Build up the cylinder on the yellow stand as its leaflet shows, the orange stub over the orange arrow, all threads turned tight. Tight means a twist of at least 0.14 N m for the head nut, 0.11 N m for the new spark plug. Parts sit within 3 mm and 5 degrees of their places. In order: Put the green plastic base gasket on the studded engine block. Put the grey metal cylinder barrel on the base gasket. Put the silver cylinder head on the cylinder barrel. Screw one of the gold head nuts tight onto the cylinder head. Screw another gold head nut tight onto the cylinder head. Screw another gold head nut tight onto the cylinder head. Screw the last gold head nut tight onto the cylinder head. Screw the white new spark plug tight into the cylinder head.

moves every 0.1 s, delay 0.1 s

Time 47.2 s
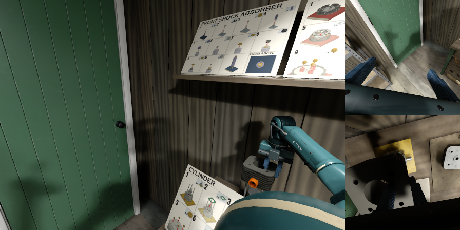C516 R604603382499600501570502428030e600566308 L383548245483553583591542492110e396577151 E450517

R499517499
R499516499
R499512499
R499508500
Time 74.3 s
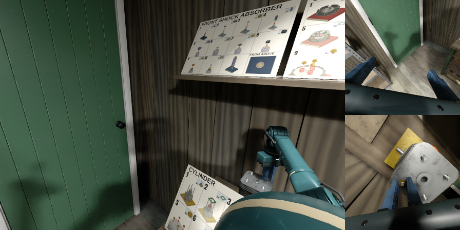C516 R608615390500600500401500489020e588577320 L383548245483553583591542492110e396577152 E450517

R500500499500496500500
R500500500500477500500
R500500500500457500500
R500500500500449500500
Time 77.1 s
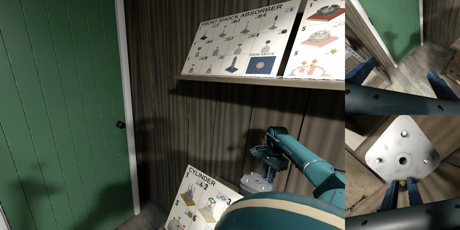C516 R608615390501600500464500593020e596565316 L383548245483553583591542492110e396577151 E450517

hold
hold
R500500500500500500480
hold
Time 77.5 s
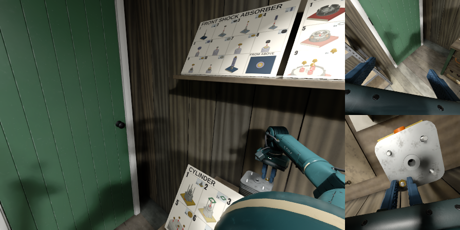C516 R608615390501600501440500580020e596565316 L383548245483553583591542492110e396577152 E450517

hold
hold
R500500500500504500500
R500500500500523500500
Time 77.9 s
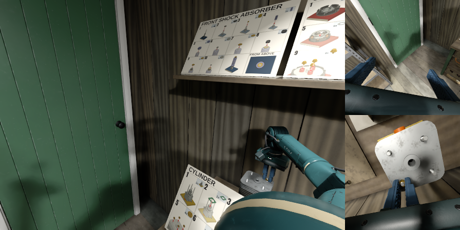C516 R608615390501600501440500580012e596565316 L383548245483553583591542492110e396577152 E450517

R500500500500542500500
R500500500500551500500
R500500500500553500500
R500500500500552500500
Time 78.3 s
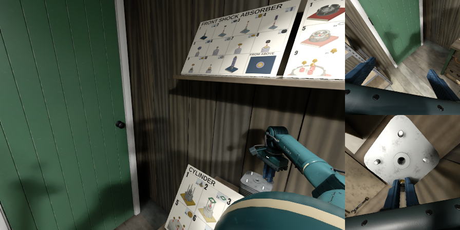C516 R608615390501600500490500599012e596566316 L383548245483553583591542492110e396577151 E450517

R500500500500553500500
R500500500500553500500e496508501
R500500499501553500500
R500500499501553500500
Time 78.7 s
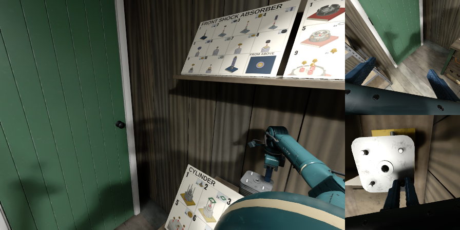C516 R608615390500600500564500577012e594568317 L383548245483553583591542492110e396577151 E450517

R500500499500553500500
R500500499500552500500
R500500499500552500500
R500500499500553500500
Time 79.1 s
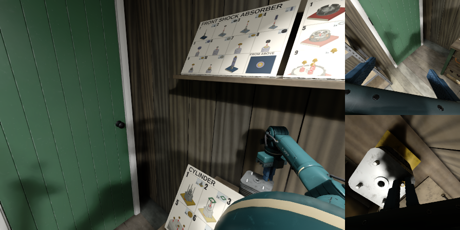C516 R608615390500600500599500516012e593571317 L383548245483553583591542492110e396576151 E450517

R500500499500553500500e494508503
R500500499500553500500
R500500500500553500500
R500500500500553500500e498502501
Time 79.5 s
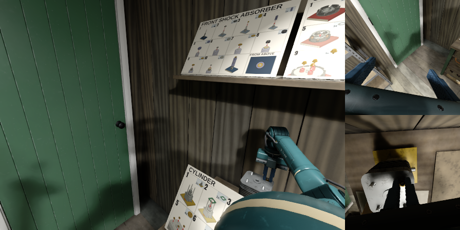C516 R608616390500600501574500433012e591575318 L383548245483553583591542492110e396577151 E450517

R500500500500552500500
R500500499500552500500e501500500
R500500500500553500500
R500500500500553500500e501499500
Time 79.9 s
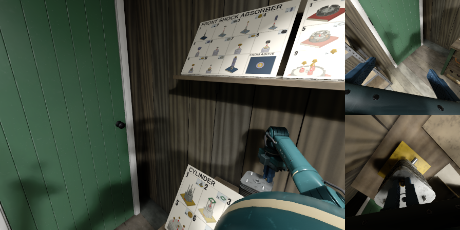C516 R608615390500600501503501400012e590575318 L383548245483553583591542492110e396577151 E450517

R500500500500553500500
R500500500500553500500e500500500
R500500500500553500500e501498499
R500500500500552500500
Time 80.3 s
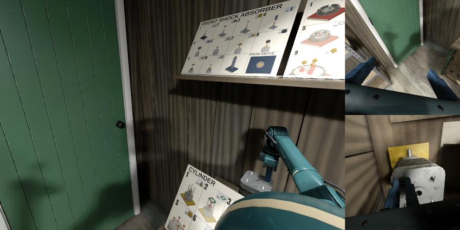C516 R608615390501600500429501429012e590575319 L383548245483553583591542492110e396576152 E450517

R500500500501549500500
R500500500501531500500
R500500500500511500500
hold
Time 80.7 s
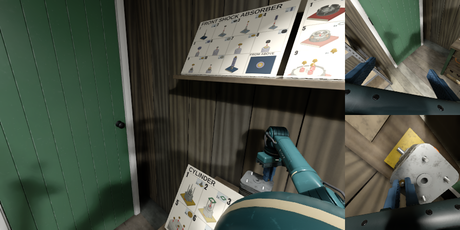C516 R608615390501600500401501487012e589576319 L383548245483553583591542492110e396577151 E450517

hold
R500500500500499500510
R500500500500499500508
hold
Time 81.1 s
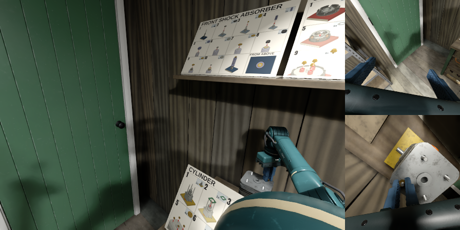C516 R608615390501600500401501489012e589576319 L383548245483553583591542492110e396577152 E450517

hold
R500500500500497500500
R500500500500478500500
R500499500500458500500
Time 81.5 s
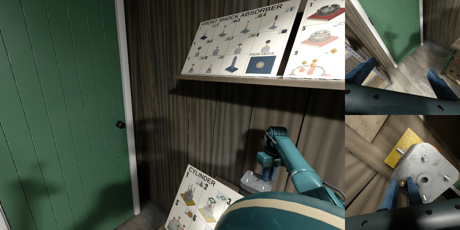C516 R608615390501600500401501486020e589576319 L383548245483553583591542492110e396577152 E450517

R500500500500449500500
R500500500500447500500
R500500500500447500500
R500500500500447500500
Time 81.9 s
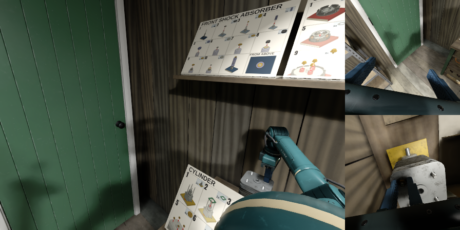C516 R608615390500600500434501425020e592573318 L383548245483553583591542492110e396577152 E450517

R500500500500447500500
R500500500500448500500
R500500500500448500500
R500500500500448500500
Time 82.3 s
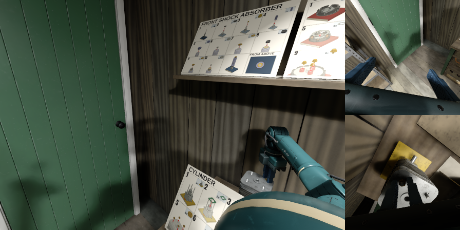C516 R608615390500600500509500400020e594570317 L383548245483553583591542492110e396577152 E450517

R500500500500447500500
R500500500500446500500
R500500500500448500500
R500500500500448500500
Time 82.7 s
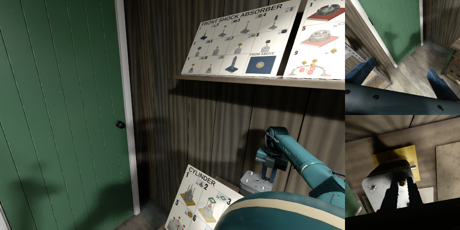C516 R608615390500600500578500437020e595568316 L383548245483553583591542492110e396577152 E450517

R500500500500447500500
R500500500500447500500
R501500500500447500500
R500500500500447500500
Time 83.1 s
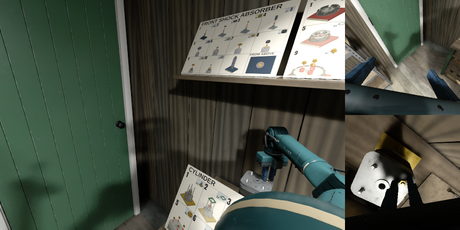C516 R608615390500600500599500512020e596565316 L383548245483553583591542492110e396577152 E450517

R500500500500448500500e499503500
R500500500500447500500
R500500500500447500500
R500500500500447500500
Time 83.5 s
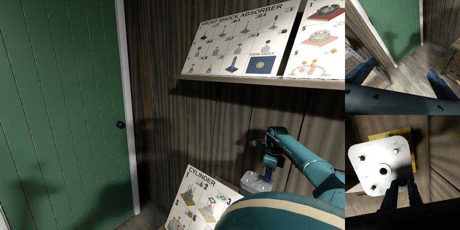C516 R608615390501600500560499580020e596565316 L383548245483553583591542492110e396577151 E450517

R500500500500448500500e499503501
R500500500499447500500
R500500500499447500500e499500500
R500500500500450500500
